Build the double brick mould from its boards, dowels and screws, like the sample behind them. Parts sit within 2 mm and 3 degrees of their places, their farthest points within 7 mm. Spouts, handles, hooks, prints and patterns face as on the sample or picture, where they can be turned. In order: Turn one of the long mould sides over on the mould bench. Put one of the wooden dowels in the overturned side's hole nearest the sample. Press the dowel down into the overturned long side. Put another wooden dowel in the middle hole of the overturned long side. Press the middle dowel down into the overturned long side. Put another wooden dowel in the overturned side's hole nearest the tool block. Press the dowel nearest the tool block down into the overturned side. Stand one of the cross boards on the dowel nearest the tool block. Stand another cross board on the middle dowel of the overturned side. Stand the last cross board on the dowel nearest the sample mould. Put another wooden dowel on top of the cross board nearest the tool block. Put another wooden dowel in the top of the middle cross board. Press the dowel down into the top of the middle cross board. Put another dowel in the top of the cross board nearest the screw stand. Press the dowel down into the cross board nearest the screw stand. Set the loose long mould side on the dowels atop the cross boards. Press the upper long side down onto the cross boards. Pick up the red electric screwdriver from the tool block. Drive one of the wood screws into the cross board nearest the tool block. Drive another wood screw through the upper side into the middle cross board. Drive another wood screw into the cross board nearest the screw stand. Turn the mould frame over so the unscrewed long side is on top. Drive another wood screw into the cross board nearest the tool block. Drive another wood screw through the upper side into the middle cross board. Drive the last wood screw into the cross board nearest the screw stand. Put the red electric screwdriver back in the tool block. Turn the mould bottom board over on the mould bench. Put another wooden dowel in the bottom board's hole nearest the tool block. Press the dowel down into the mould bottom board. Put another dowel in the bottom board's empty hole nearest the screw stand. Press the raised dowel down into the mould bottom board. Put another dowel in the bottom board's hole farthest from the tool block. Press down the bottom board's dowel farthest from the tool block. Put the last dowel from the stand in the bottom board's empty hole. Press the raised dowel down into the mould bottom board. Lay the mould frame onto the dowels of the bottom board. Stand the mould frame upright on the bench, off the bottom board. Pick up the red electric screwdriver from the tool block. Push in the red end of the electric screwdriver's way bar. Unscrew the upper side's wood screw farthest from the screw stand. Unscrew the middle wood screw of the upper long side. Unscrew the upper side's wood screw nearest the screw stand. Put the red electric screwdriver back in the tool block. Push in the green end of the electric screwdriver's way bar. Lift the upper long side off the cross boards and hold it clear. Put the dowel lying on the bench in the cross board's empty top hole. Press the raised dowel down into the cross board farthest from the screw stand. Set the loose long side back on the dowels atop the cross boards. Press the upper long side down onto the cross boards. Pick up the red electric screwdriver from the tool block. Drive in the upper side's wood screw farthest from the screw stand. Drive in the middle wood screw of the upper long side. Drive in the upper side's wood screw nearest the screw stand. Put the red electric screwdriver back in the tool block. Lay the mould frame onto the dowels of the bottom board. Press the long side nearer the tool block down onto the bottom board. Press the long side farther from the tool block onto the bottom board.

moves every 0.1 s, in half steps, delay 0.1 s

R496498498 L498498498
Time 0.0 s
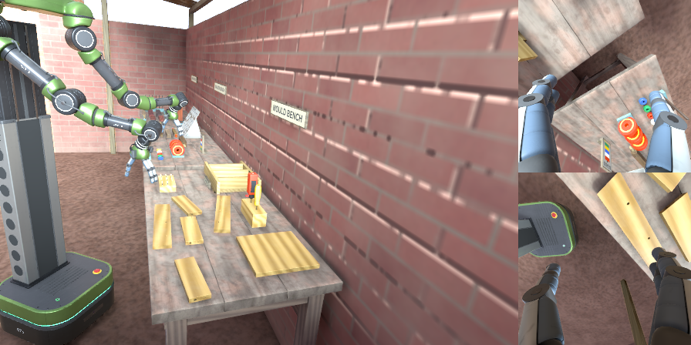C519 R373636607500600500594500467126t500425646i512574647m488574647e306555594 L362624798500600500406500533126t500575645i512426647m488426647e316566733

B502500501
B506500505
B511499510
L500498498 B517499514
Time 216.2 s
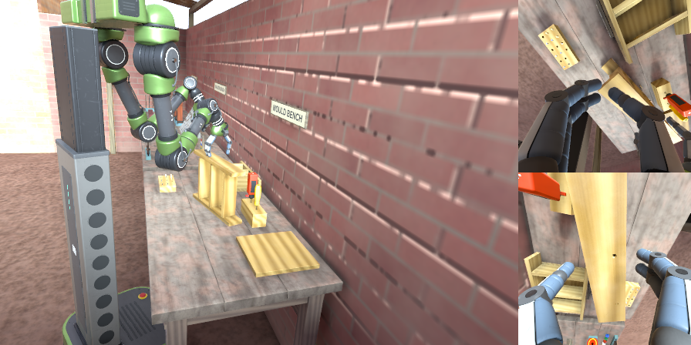C519 R458610642499600500416499446082t500450645i512549647m488549647e419597561 L428594691500600500596500472012t500515646i512486646m488486647e363593648

R543490441498534500500t500512500i500488500m500489500 L540550424500520500500t500501500
R543488441498534498500t500512500i500488500m500488500 L542550423500522498500
R543488441498534498500t500512500i500488500m500488500 L536552430500520498500
R543490443500532498500t500512500i500488500m500488500 L527556448500514498500
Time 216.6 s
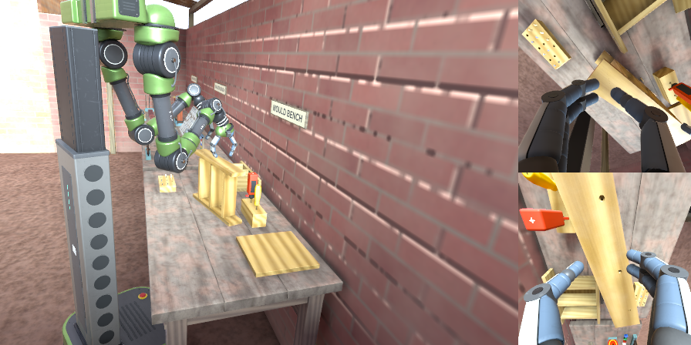C519 R465609634499600500408499461057t500463646i512537647m488538647e419598559 L435601680500600500593500462016t500517646i512484646m488484647e362594643

R543490443500534498500t500512500i500488500m500487500 L516558467500508500500
R543492443498534498500t500512500i500487500m500487500 L507542484500504500500
R541494444498532498500t500502500i500499500m500498500
R531512454498526498500t500510497i500492498m500492498
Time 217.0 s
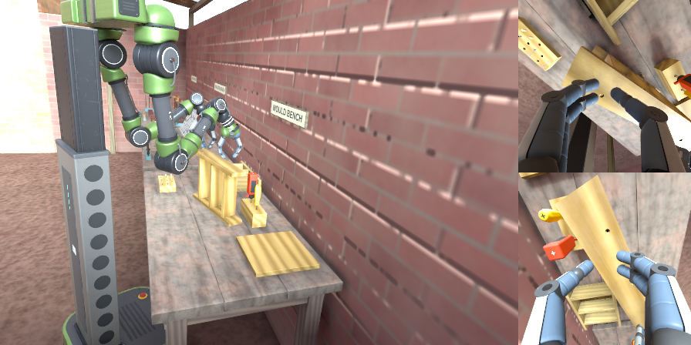C519 R473608624499600500402499480029t500477646i512523647m488523647e420598557 L439611673500600500590500456016t500517646i512484646m488484647e359596639

R522528467500518500500t500504500i500496500m500496500
R511528481500510500500t500510497i500491498m500491498
Rt500519491i500484494m500484494
Rt500503499i500497499m500497499
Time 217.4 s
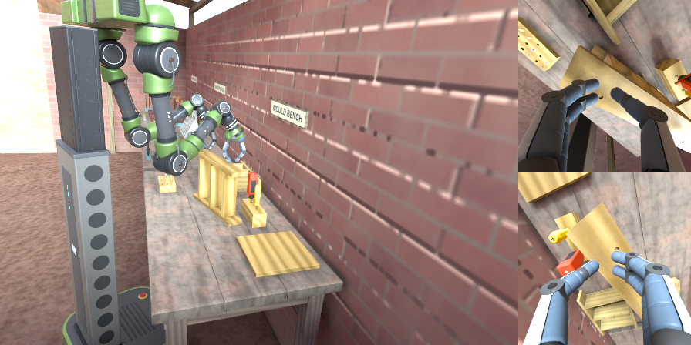C519 R477611618499600500400499493016t500484644i512517646m488517646e419599554 L439612673500600500590500456016t500517646i512484646m488484647e359596638

Rt500508497i500492498m500492498
Rt500488506i500507504m500507504
R498502498 L500502498
R498516500 L500514498
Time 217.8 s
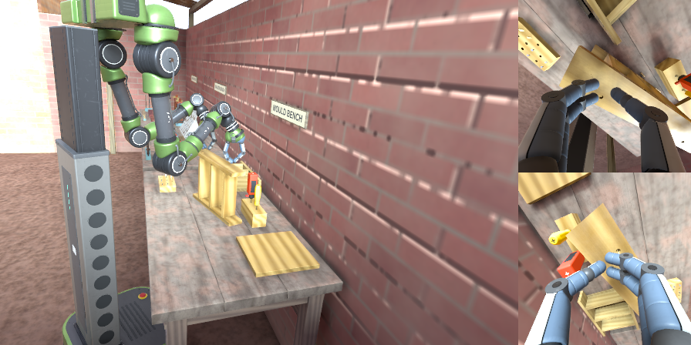C519 R478611618500600500400500493000t500493641i512509644m488509644e419599554 L439612673500600500590500456016t500517646i512484646m488484647e359596638

R498530500500500498500 L500528498
R498532500 L500532498
R498528498i500501500m500501500 L498528498
R498524498 L498524498
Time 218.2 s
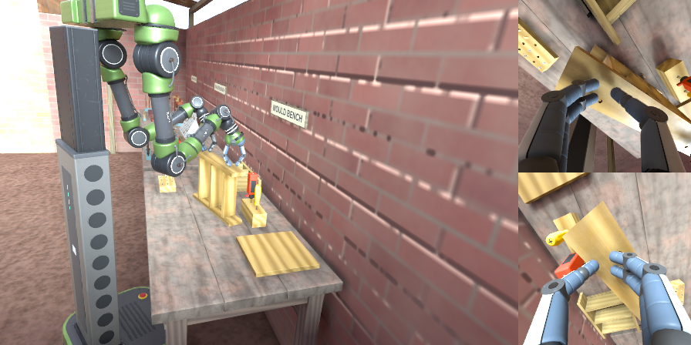C519 R478615618500600500400500493015t500483645i512515647m488515647e418599552 L439615673500600500590500456016t500517646i512484646m488484647e358596638

R498524500 L498528498
R500528500 L498534498
R500530500 L498536498i500500501
R500534500i500502501m500502501 L498540498
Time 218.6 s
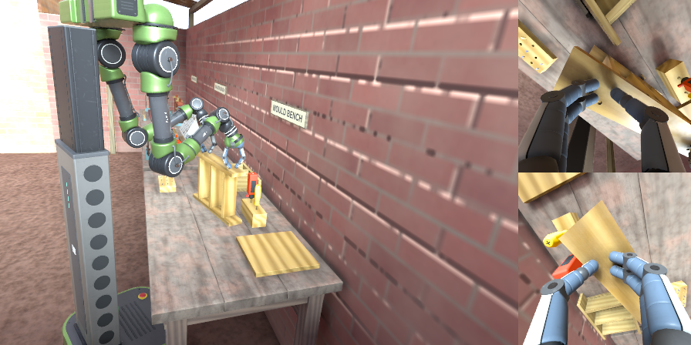C519 R477618618501600501400502493015t500483645i512515646m488515646e417599551 L439617673501600501590499456016t500517645i512484646m488484646e357596637

R500538500 L498544500t500495498i500503499m500503499
R500540500t500503499i500499500m500499500 Lt500489496i500507498m500507498
R502536500496500504500t500508497i500495499m500495499 L500538498t500483493i500512496m500512496
R502524500t500515494i500490497m500490497 L500524498t500478490i500516494m500516494
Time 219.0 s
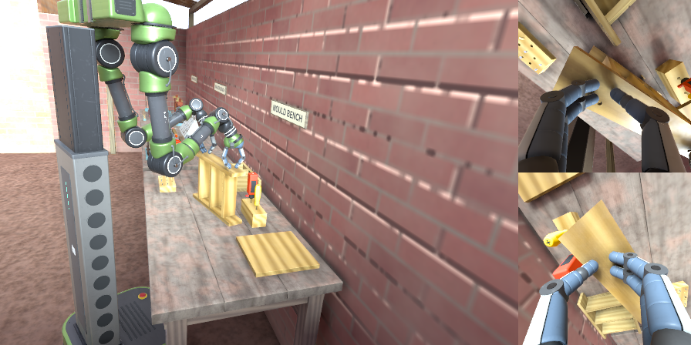C519 R477618618503600501400503493015t500482645i512515645m488514645e417599551 L439618673502600501590499456013t500515643i512485645m488486644e357596637

R502506500t500522490i500484494m500484494 L502504500i500513496m500513496
R506482502t500521489i500484494m500484494 L504476500t500494498i500506500m500506500
R506458500t500488506i500510505m500510505 L506456498t500501501i500501502m500500502
R502456498 L502456496t500515507i500489505m500489505
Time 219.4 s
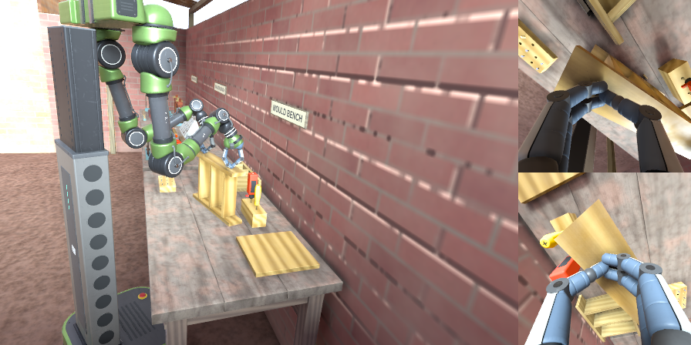C519 R477618618500600499400500493000t500498638i512504641m488504641e417599551 L438618673500600500590500456000t500502638i512495641m488495641e357597637

R494472494
Ri500505502 Lt500512505
hold
hold
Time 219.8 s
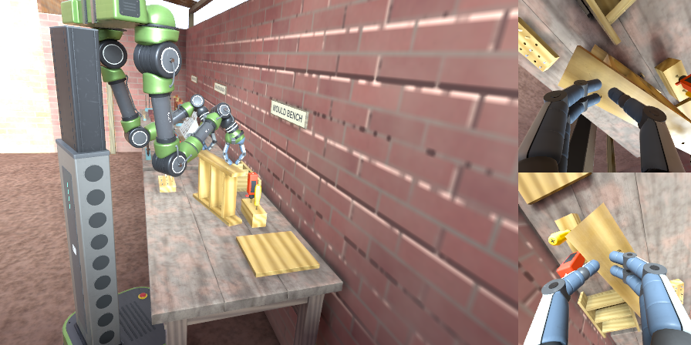C519 R477613618500600500400500493015t500484645i512516647m488515647e419599553 L439613673500600500590500456012t500515645i512486646m488486646e359596638

hold
hold
R500500500
R500500500 L500498498
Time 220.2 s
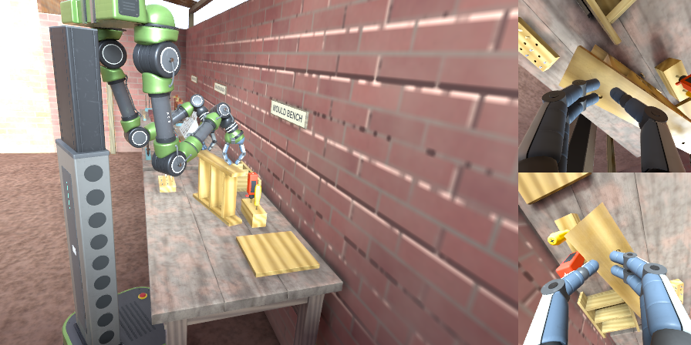C519 R477613618500600499400500493016t500483645i512516647m488516647e419599553 L439613673500600500590500456015t500517645i512485646m488485646e359596638

hold
hold
L500500500
hold
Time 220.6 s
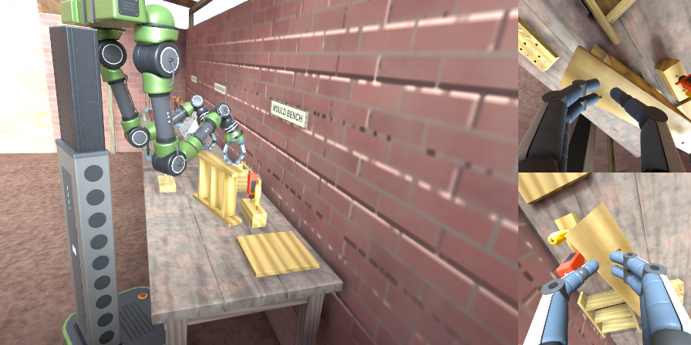C519 R478613618500600499400500493016t500483645i512516647m488516647e419599553 L439613673500600500590500456015t500517645i512485646m488485646e359596638

hold
R509484479506504498500 L502486494510512495500t500509500i500491500m500491500
R520470459512510495500 L507474488519522491500t500517500i500483500m500483500
R532468436516514493500 L511474483527530488500t500524500i500476500m500475500
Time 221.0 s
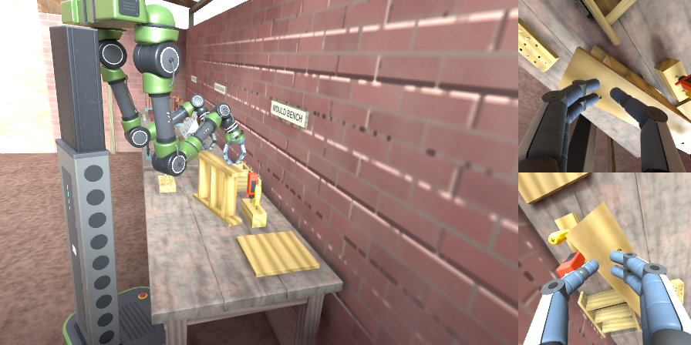C519 R478612618501600500400501494016t500483645i512516647m488516647e419599553 L439613673500600501589500455018t500518646i512484646m488484646e359596638

R538476426518518491500 L515482481529532490500t500522500i500478500m500478500
R541484421519518489500 L515490483531534490500t500514500m500485500
R543486421519520489500 L517492483531534490500
R543488421519518489500 L517494485531534490500
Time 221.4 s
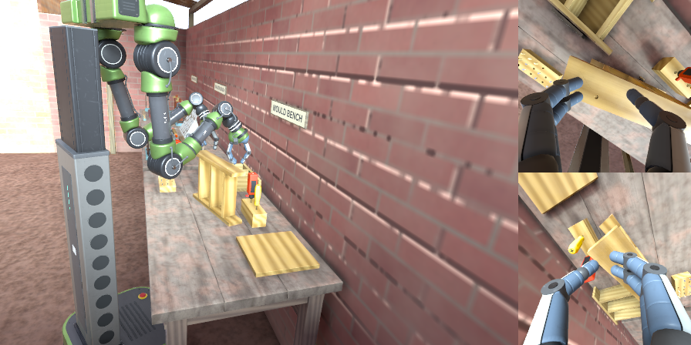C519 R485608606506599510400506504016t500483645i512516647m488516647e415599546 L442609671509598517579504439067t500543646i512459647m488459647e358597636

R544486423519518489500 L515494485529534490500
R544486423521518489500 L515494485529534490500
R544486423521520489500 L515494485529536490500
R541488421519520489500 L515494485531536490500
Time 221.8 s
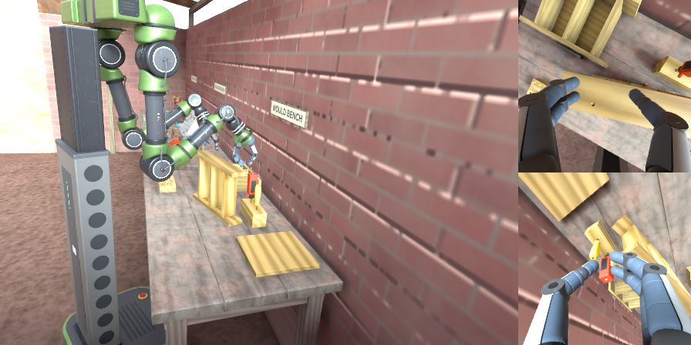C519 R494605591515596523402511517016t500483645i512516647m488516647e408599539 L446608668521592534563514424071t500545646i512457646m488457647e355598632

R541486421519520489500 L515494485531536490500
R542488423519518489500 L515494485529534490500
R544486423519518489500 L515494485530534492500
R544488423519520489500 L513494487530534492500
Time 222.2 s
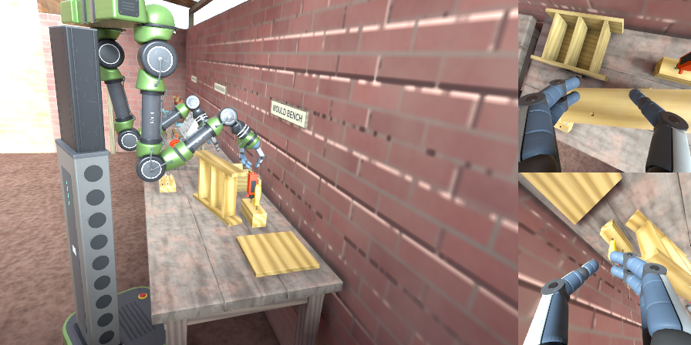C519 R501603580523592531405513529016t500483645i512516647m488516647e404599539 L449607666533584543549524416071t500545646i512457646m488456647e352598630

R544486423519520489500 L513494487532536492500
R542488423519520489500 L513494487532536492500
R540488428519518491500 L513496487530536492500
R527492448514512493500 L515496487530536492500
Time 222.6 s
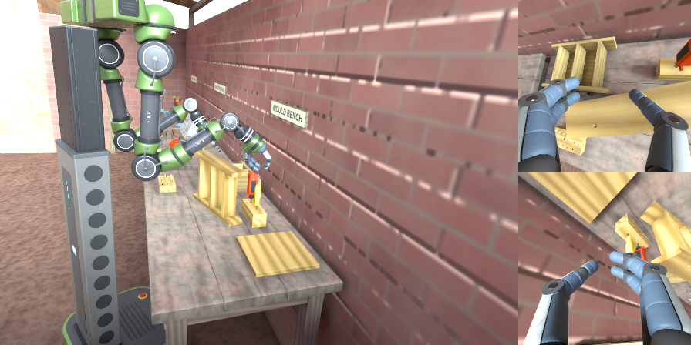C519 R509601567532586539410515541016t500483645i512516647m488516647e402599541 L452606664546574550532538413071t500545646i512457646m488456647e349599628

R512494473 L515496487530536492500
L513496487530536494500
L513494489530536494500
L513494489530536494500
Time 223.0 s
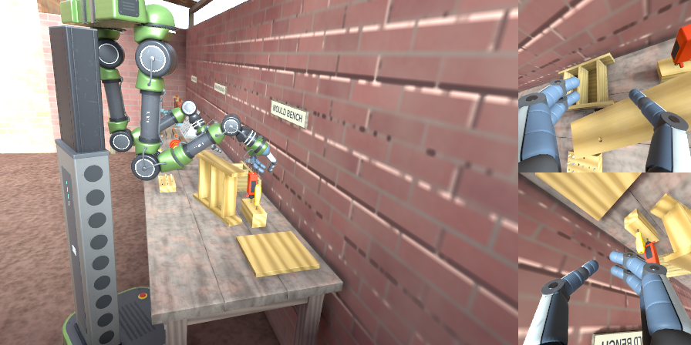C519 R513600560537583543413515547016t500483645i512516647m488516647e402599542 L455605662560562550515553416071t500545646i512457646m488456647e345599627

L513496489530536494500
L513498489530536494500
L515496489530536494500
L515496489530536494500
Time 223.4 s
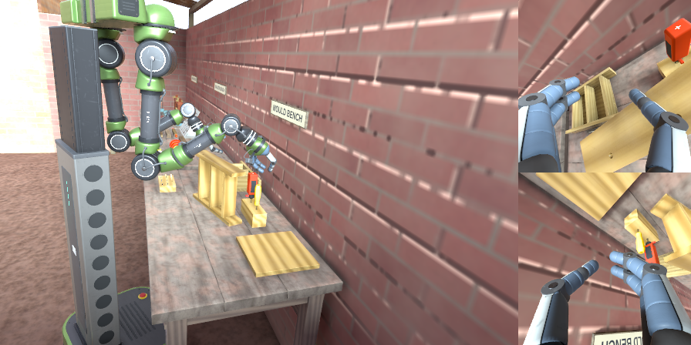C519 R513600560537583542413515547016t500483645i512516647m488516647e402599542 L459604660573551546500567426071t500545646i512457646m488456647e343599626

L513496489530536496500
L513496489530536496500
L513496489530536496500
L515496489530536496500
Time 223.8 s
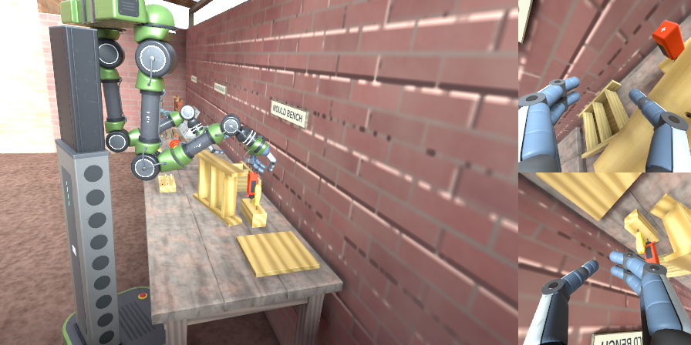C519 R513600560537583542413515547016t500483645i512516647m488516647e402599542 L462603658583542537487579441071t500545646i512457646m488456647e342599625

L516498491530536496500
L516498491530536496500
L514498491530536498500
L516496491530536498500
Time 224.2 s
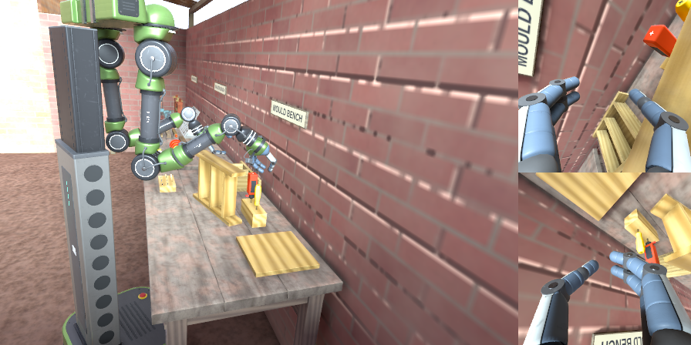C519 R513600560537583542413515547016t500483645i512516647m488516647e402599542 L465603656591534525477589460071t500545646i512457646m488456647e342599626

L516496491530536498500
L516498491530536498500
L516498491530538498500
L515498489530538498500
